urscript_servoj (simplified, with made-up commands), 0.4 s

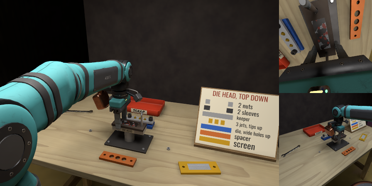R joints 21 -13 114 0 79 -85, 486 -163 87, 0 0 -100, -90 43 0, 54. Base. Camera -254 -149 519, 92 -11 -38, -12 -99 0
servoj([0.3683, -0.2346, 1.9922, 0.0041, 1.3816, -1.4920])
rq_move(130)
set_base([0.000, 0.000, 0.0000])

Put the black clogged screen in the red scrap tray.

servoj([0.3684, -0.2383, 1.9689, 0.0033, 1.4084, -1.4925])
rq_move(153)
set_base([0.000, 0.000, 0.0001])
